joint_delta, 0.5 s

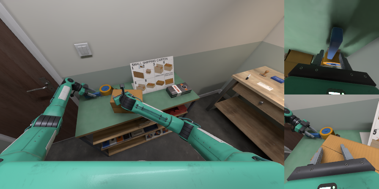R joints 40 4 -65 96 1 -58 42, 608 182 152, 72 50 -48, 58 -82 0, 60. L joints 46 33 -16 41 75 -85 92, 724 442 43, 21 -62 -76, 94 33 -1, 53. Torso joints 751. Base. Head 0 48. Camera 133 2 690, 67 0 -75, 0 -100 0

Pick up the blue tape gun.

R500499497491508497498500 L512477495439490525460500 B500500500
